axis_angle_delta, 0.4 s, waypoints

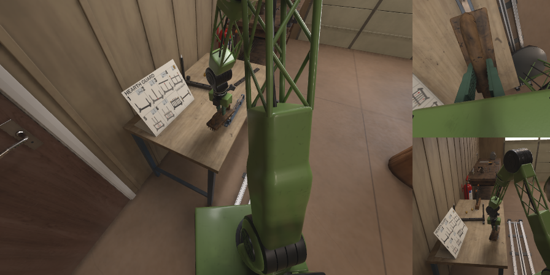R 655 68 888, 5 -13 -99, -66 -75 7, 21. Base. Camera 16 190 1487, 62 -4 -78, -6 -100 0

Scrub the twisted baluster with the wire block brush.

position: -4.4 6.4 -4.6; rotation: -0.02 0.03 -1.00 5.2; gripper: 0.0
base: 0.0 0.0 0.0
